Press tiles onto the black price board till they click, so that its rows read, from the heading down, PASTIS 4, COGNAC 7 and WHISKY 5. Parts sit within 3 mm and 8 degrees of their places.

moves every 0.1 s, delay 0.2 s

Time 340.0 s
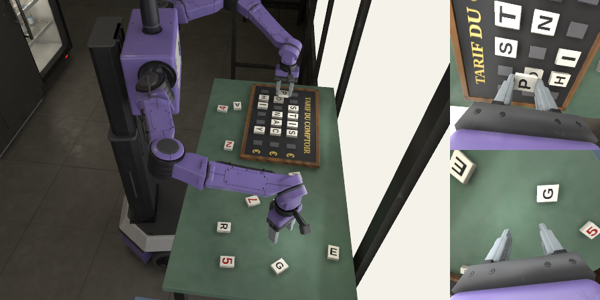C546 R544755408500600500423500436058e464683423 L567756587499600499402499518042e509673641

R499511471499505499500 L518511514500499500500
R500508483499503499500 L511507508
L504503504
R500501498 L501500501
hold
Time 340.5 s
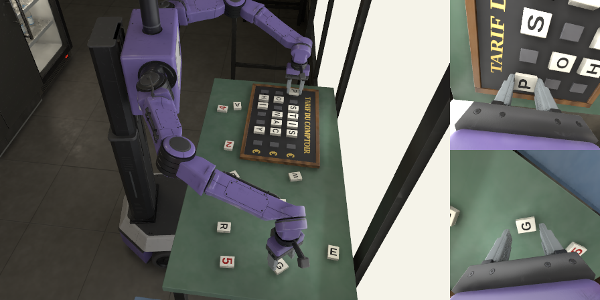C546 R543760390500600500417500444058e470683425 L579760595499600499401499516042e511679637

hold
L500503500
L500506500
L500508500
L500508500
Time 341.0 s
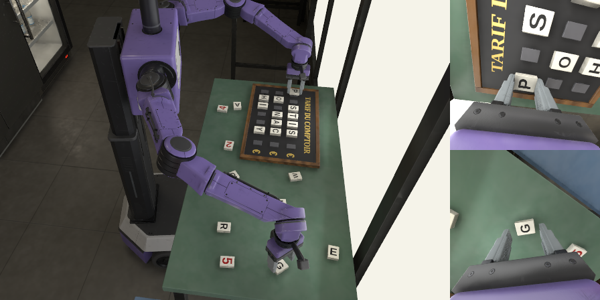C546 R543760390500600500417500445058e470684425 L579761595500600499401500516042e511679637

L500508500
L500511500500500499500
L501514501
L501516500
L501517500
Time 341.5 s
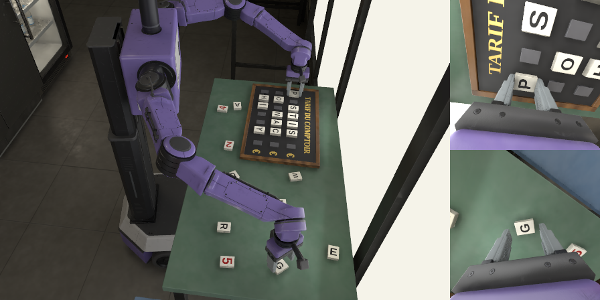C546 R543760390501600500417500445058e470683425 L579763595500600500401500516042e511681636

hold
hold
R503510501 L500508500
R503518501500501501500 L500500500
R503520501 L500498500
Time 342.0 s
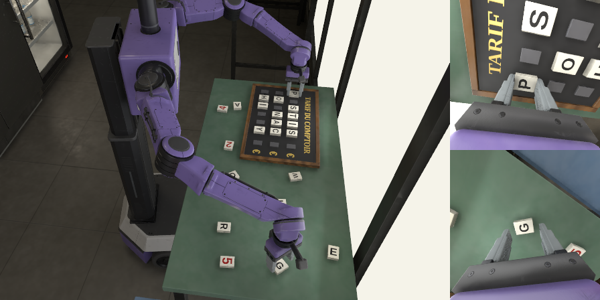C546 R542760390501600500417501445058e470683425 L579763595501600500401501516042e511681636

R501515501
R499508500 L500497500
hold
hold
hold
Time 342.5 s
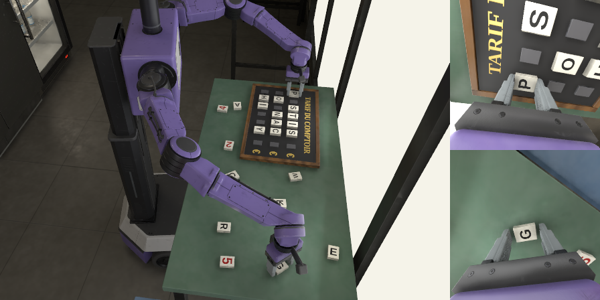C546 R543767390500600500416500445058e472685426 L579763595500600500401500516042e511681637

R500500500500500500460 L500497499500500500510
R499500500500500500460 L500497499500500500509
R499500500500500500460
R500500500500500500490
R500498500500500500490 L500500501
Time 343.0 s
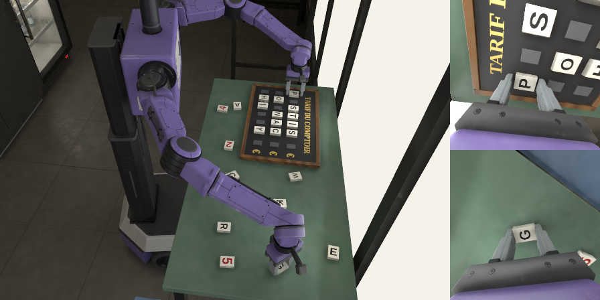C546 R543767390500600500416500445042e472685426 L579762595501600500401501516051e511680637

R500492500500500500490 L500493501
R500484502 L499485501
R501480508500501500500 L496485502
R501481516500502500500 L492489505
R502481528500503500500 L487493509
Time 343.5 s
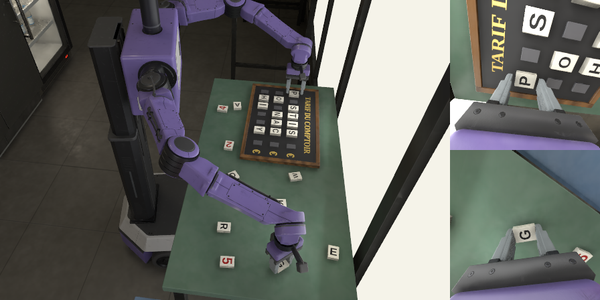C546 R543763390500600500416500445042e471684426 L579759595500600500401500516051e511679637

R502481539500505500500 L484493513
R504485552500506500500 L479492515
R504492560501507500500 L476493517
R505498564501507501500 L475495518
R505500564501507501500 L475497518
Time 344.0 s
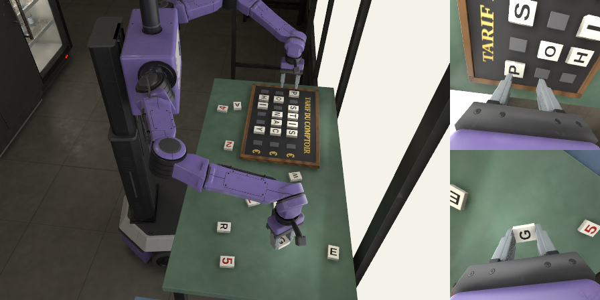C546 R545755407500600499412500452042e464683423 L572755600501600500401501516051e507674645

R505501564501507501500e507500501 L475498517
R505501564501508500500e510499502 L475498517
R504500565500508500500e515498503 L474499518
R505500565500507500500e519495506 L475498518
R505500565501507500500 L474499518
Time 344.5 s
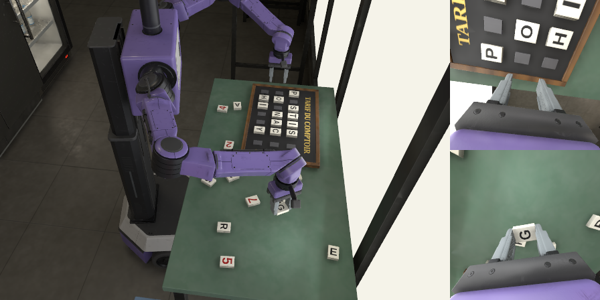C546 R547755437500600499407500463042e466683424 L560754609501600500401501516051e500671658

R505500564501507500500 L475499518
R505500564501507500500 L475499518
R505500564500507500500 L475498517
R505500564500508500500e534492519 L477499516
R505500564501508500500e537493524 L480499514
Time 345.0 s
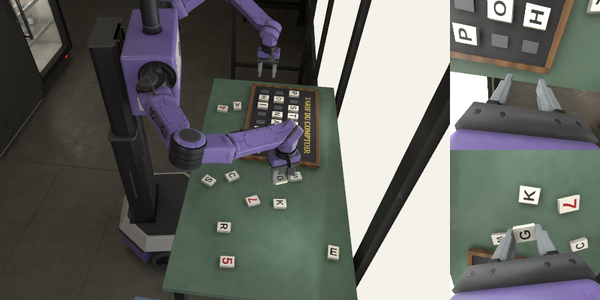C546 R550755468500600499403500474042e477680428 L548753617501600500401501516051e490669669

R505500564501507500500e536494526 L485499511
R505500564501507500500 L489499507
R505500564500507500500
R505500563501507500500
R505500563501507499500e532496540 L500500501
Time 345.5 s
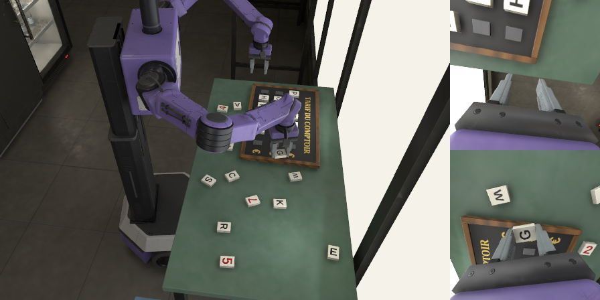C546 R553755498500600499401499486042e495676440 L540753623500600500401501516051e482669676

R505500564501508499500e530499543
R505500564500507500500
R505499564500507500500
R505499564501507500500e521498552
R506499564501508499500e518503554
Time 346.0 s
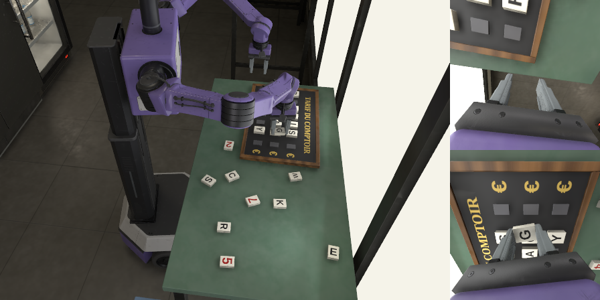C546 R555755528499600499400499498042e510673460 L540753623500600500401500516051e481669676

R506500563501507499500e514505555
R506502562500507499500e510507557
R505506556500506499500e506510553
R504510549501506500500e503513548
R504512535501505500500e500513535
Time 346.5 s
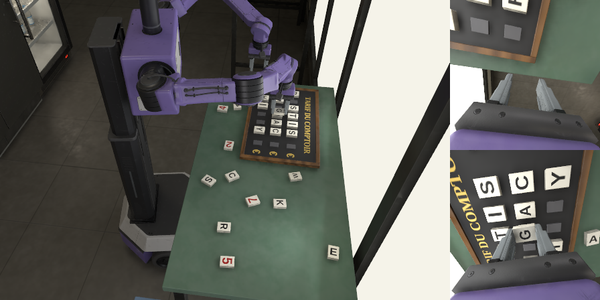C546 R558756558499600499401500510042e519674486 L540753623500600500401500516051e481669676

R503511523e499511524
R502507510e499507510
R502502503
R501500500
hold
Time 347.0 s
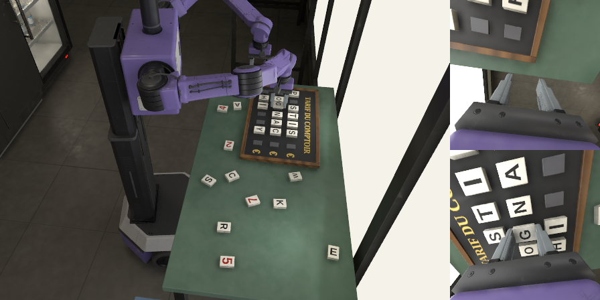C546 R559760572499600500401499515042e519679502 L540753623500600500401500516051e481669676

hold
R500503500
R500506500
R500508500
R500508500
R500508500
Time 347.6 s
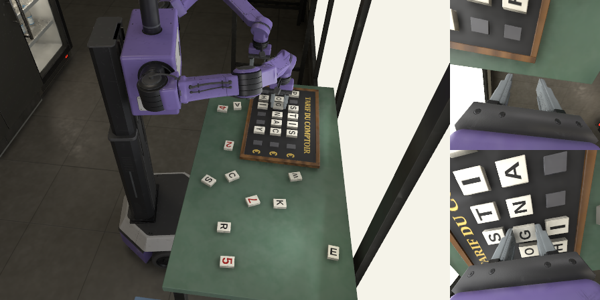C546 R559762572499600500401500515042e519680503 L540753623500600500401500516051e481669676

R500511500
R501513500
R500516500
hold
R501517500
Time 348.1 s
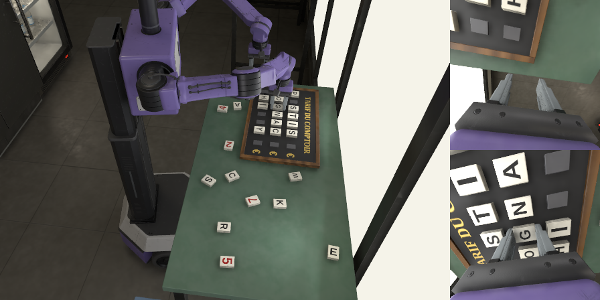C546 R559763572500600500401500515042e519681504 L539752623501600500401501516051e481669676

hold
hold
R500508500
R500501500
R500498500
hold
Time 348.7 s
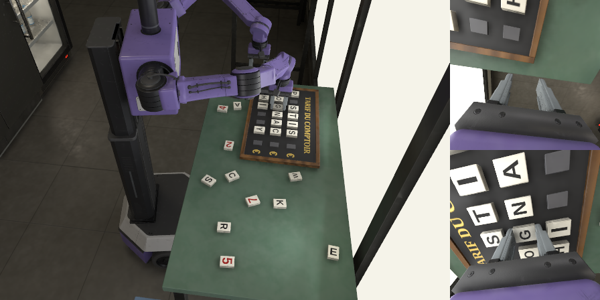C546 R559763572500600500401500515042e519681504 L539753623501600500401501516051e481669676

hold
hold
hold
R500498500500500500510
R500498500500500500509
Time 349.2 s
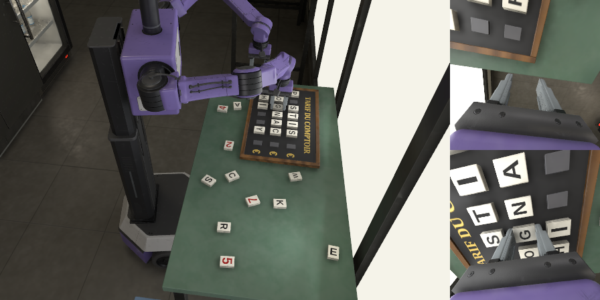C546 R559763572500600500401500515042e519680503 L540753623500600500401500516051e481669676

R499497499 L499500500
R500492499e501499499 L498500501
R499485500e500495496 L496500503
R492484500 L494500505
R481487501 L491500507
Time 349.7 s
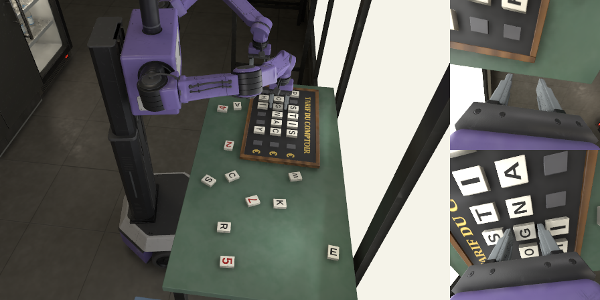C546 R559761572500600500401500515051e519679503 L540753623500600500401500516051e481669676

R468490500500501500500 L490500509
R458492500500501500507e499482488 L488500510
R449495501500501500500e498482489 L488500511
R443498501e497482491 L488500510
R439500501500501501500e497485496 L489500509
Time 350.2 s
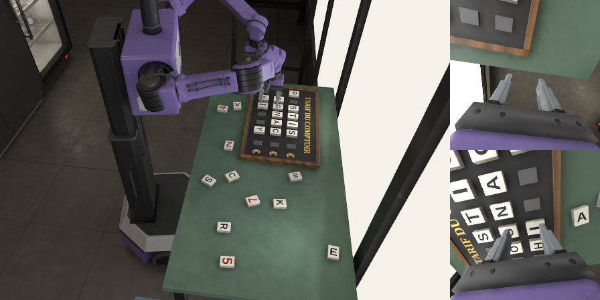C546 R546756572500600500401500516058e519673498 L535753627500600500401500516051e476670679

R438500501e496484500 L491500507
R438501501499501501500e496485505 L493500506
R440502501499501500500e496486509 L495500504
R445507501e497491511
R453511501500501501500e498496513 L499500501
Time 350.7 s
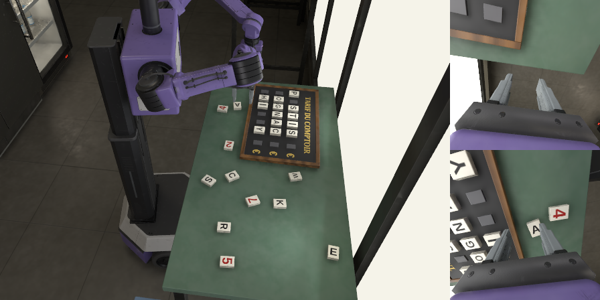C546 R518755573501600500402501518058e517664497 L531753631500600500401500516051e470671683

R466513500e499500512
R477511500e500502508
R488507500
hold
hold
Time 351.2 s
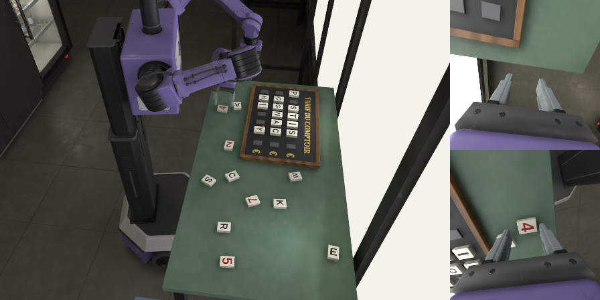C546 R500760573500600500402500519058e516662502 L530753631500600500401500516051e470671683

hold
R500508500
R500516500
R500519500
R500515500
hold
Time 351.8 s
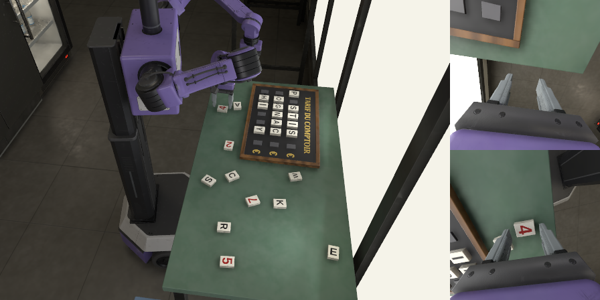C546 R499763573500600500402500519058e516664504 L530753631500600500401500516051e470671683

hold
hold
R501500500500500500460
R501500500500500500460
R500500500500500500460
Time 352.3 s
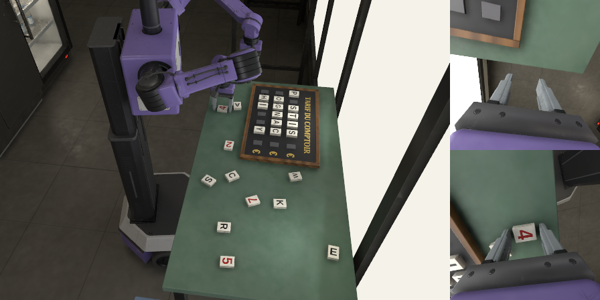C546 R499767573500600500402500519058e517666505 L530753631500600500401500516051e470671683

R500500499500500500490
R500499499500500500490
R500492500500500500490
R500484500500501500500e499492494
R503482497500506500500e498489491
R507485493500513500500e498488489
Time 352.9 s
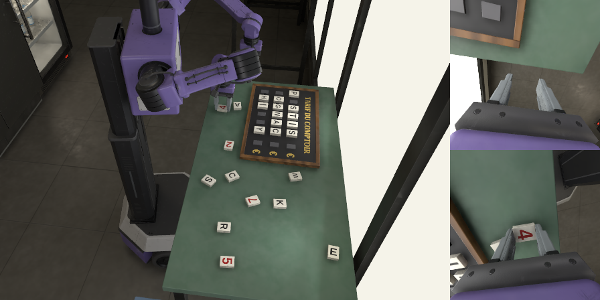C546 R500765573500600500402500519042e517665505 L531753631500600500401500516051e470671683

R513485488500522500500e497485484
R519484483500529500500e495481481
R525485478500536500500e494480477
R528489474500539500500e493482476
R531494472500541500500e493484476
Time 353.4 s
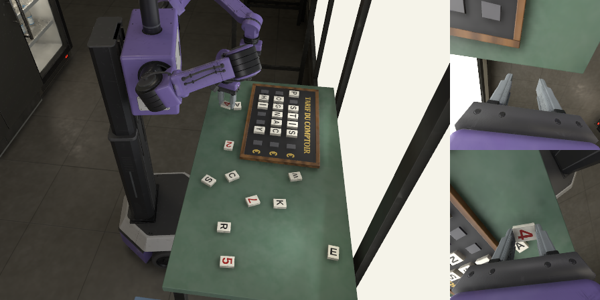C546 R505757568500600500412500548042e515659499 L531753631500600500401500516051e470671683

R532498471500542500500e493487479
R533499471499542500500e494490481
R532500471499542500500e494492482
R533500472500541500500e494492484
R532500472500541500500e494492486 L499500498500499500496
